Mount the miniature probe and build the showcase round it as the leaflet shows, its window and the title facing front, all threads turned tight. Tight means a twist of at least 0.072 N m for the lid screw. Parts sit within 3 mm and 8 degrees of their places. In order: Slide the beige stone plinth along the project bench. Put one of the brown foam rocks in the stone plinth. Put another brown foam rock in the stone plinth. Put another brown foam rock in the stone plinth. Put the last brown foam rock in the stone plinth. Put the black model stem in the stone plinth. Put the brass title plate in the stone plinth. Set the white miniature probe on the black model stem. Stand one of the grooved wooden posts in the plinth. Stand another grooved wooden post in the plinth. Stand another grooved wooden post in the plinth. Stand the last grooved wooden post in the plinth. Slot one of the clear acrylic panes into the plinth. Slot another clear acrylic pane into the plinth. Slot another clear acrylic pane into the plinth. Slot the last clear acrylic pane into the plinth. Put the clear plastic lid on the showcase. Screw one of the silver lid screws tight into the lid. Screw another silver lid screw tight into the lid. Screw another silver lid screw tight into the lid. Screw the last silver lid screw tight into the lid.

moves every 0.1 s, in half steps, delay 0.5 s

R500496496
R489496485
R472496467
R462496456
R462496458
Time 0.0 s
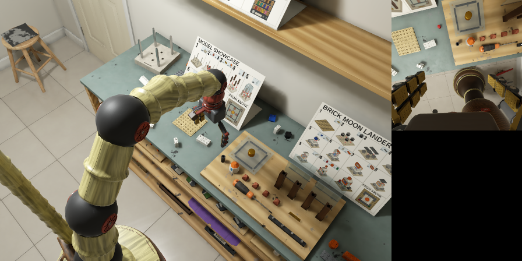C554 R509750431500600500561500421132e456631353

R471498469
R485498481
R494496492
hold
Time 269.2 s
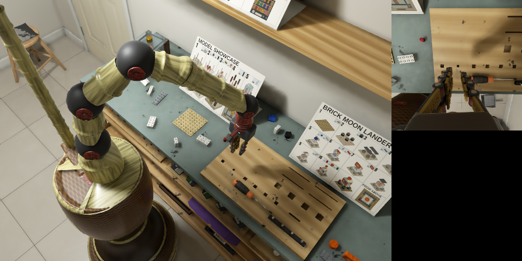C554 R542781425500600501576501435019e455652419

R580516382498502498500
R580516384498502498500
R580518384498502498500
R578522383
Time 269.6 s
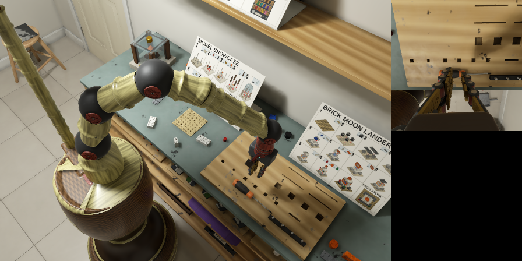C554 R558784401499600501575501433019e468660409

R577526385498502498500
R573532391
R569536399
R552546422496502496500
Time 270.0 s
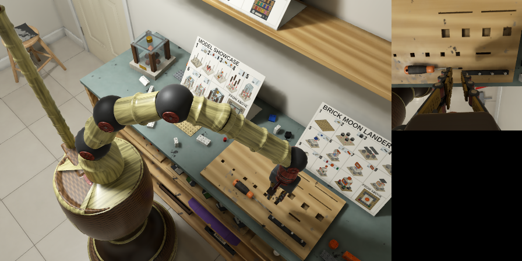C554 R574788376499600501574502432019e481674397

R534550448
R517542475
R506524490
R500508500500500498500
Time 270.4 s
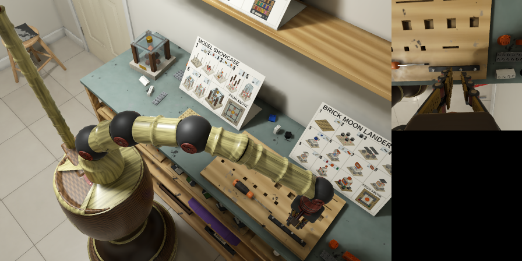C554 R589795353499600501573502432019e494695385

hold
hold
hold
R496498502
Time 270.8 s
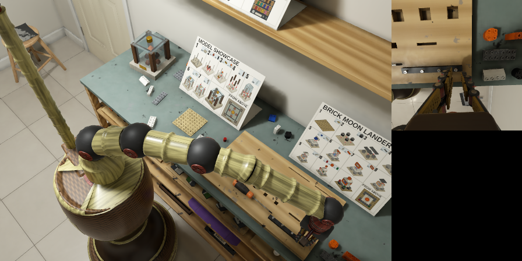C554 R594804346500600500573500431019e498706381

R496504502
R494520504498500500500
R492528506498500500481
R492518504
R496502500
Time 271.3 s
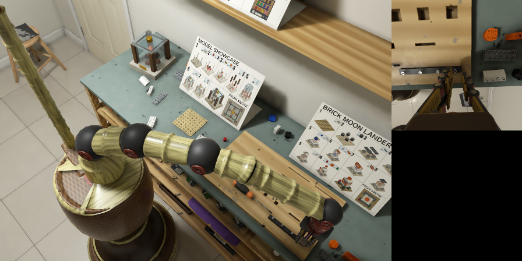C554 R594805346500600500573500431019e498707380

hold
hold
hold
hold
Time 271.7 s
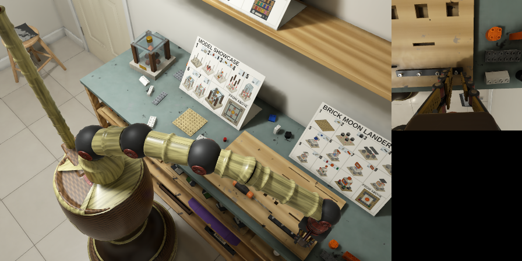C554 R594810347499600500573500431019e499708381

hold
hold
hold
hold
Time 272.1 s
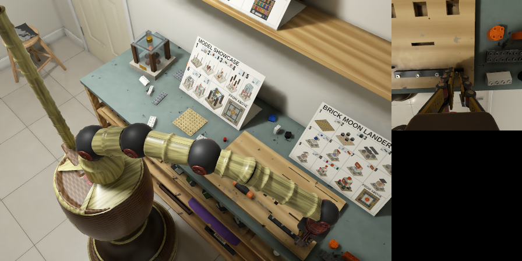C554 R594810346500600500573500431008e499708381

R494494504
R492494506
hold
hold
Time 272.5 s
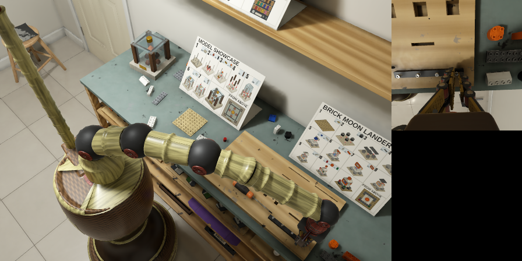C554 R594810346500600500573500431007e499708381

R494490504
R494482504
R494474504
R492470508
R483456521500492500500
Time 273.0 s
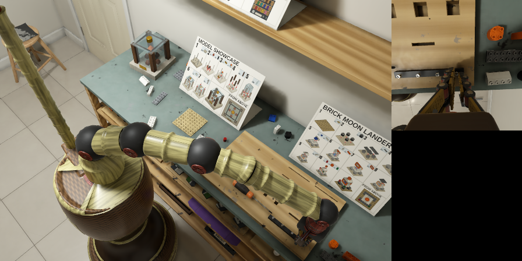C554 R594810347501600499572499431007e498707381

R470442541500482500500
R451436570500472502500
R436444593500466502500
R425454609500462502500
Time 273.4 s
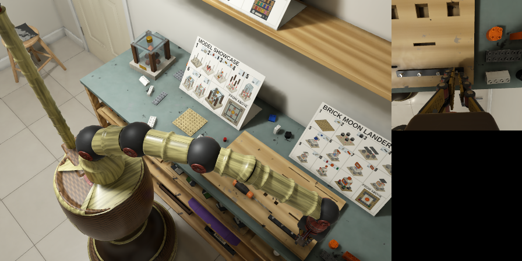C554 R593807347500600499573500431007e498705382

R423460613502460502500
R421464612502458502500
R421466612502456502500
R421468614502454502500
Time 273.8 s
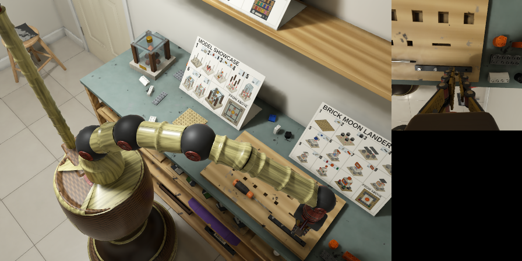C554 R586796358500600499582499443007e490686389

R420470616502454502500
R420474616502452504500
R420474616502452504500
R420474616502450502500
